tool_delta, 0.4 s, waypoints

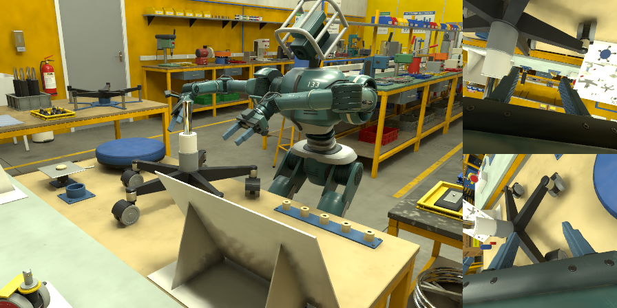R -234 343 1479, -25 59 -77, -55 57 61, 71. L 6 324 1195, -71 52 -48, 57 2 -82, 66. Base. Camera 556, 0 30 95, 100 -1 0

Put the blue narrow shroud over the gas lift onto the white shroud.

R500500500500500500500 L551647496480503488500 B500500500
